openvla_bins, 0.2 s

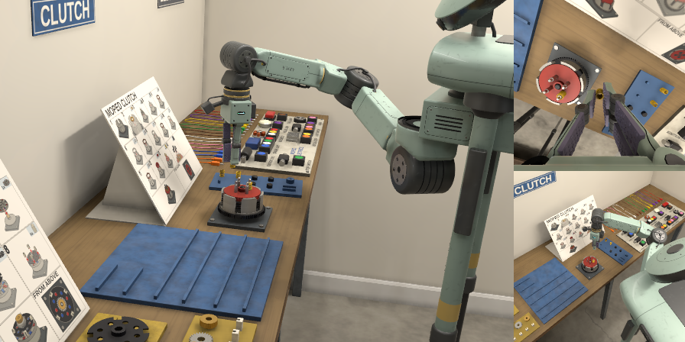R -59 -36 1573, -6 94 32, -34 -33 88, 12. Base. Camera 1426, 6 -94 -32

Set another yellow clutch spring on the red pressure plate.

136 130 101 131 105 121 20 128 128 128
